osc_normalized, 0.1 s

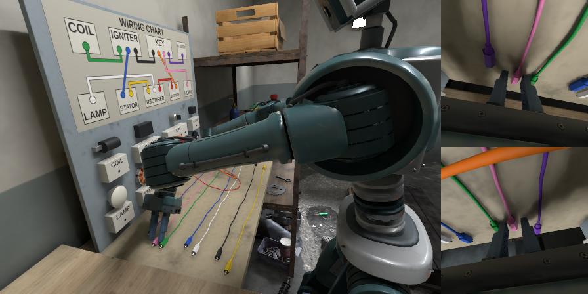R 635 -364 18, 11 -56 -82, 98 21 -2, 22. L 511 222 16, -12 56 -82, -98 -21 0, 22. Base. Camera 51 579 471, 49 -81 -32, -87 -50 -6

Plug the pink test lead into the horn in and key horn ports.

[0.003, -0.003, -0.003, 0.000, 0.000, 0.000, 1.00, -0.001, 0.001, 0.003, 0.000, 0.000, 0.000, 1.00, 0.000, 0.000, 0.000]
